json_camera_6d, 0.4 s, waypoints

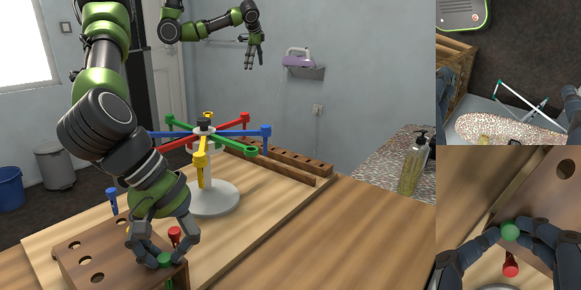R -85 178 451, 0 92 40, -100 0 1, 17, tips 0 -17 144, 12 17 146, -12 16 146. L 174 -381 1312, 3 91 40, 51 -36 78, 126, tips 0 75 145, 12 -74 147, -12 -74 147. Base. Camera 449, -3 -91 -41
{"right": {"position": [-0.085, 0.178, 0.451], "rotation": [-0.007, 0.402, -0.916, -1.000, -0.004, 0.006], "gripper": 0.017, "thumb": [0.000, -0.017, 0.144], "index": [0.012, 0.017, 0.146], "middle": [-0.012, 0.016, 0.146]}, "left": {"position": [0.174, -0.381, 1.312], "rotation": [-0.861, -0.180, 0.476, 0.508, -0.363, 0.781], "gripper": 0.126, "thumb": [0.000, 0.075, 0.145], "index": [0.012, -0.074, 0.147], "middle": [-0.012, -0.074, 0.147]}, "base": [0.000, 0.000, 0.000]}

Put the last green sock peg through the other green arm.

{"right": {"position": [-0.087, 0.123, 0.427], "rotation": [0.005, 0.373, -0.928, -1.000, 0.008, -0.002], "gripper": 0.002, "thumb": [0.000, -0.012, 0.142], "index": [0.012, 0.014, 0.145], "middle": [-0.012, 0.012, 0.144]}, "left": {"position": [0.175, -0.381, 1.312], "rotation": [-0.861, -0.179, 0.477, 0.508, -0.362, 0.781], "gripper": 0.126, "thumb": [0.000, 0.075, 0.145], "index": [0.012, -0.074, 0.147], "middle": [-0.012, -0.074, 0.147]}, "base": [0.000, 0.000, 0.000]}
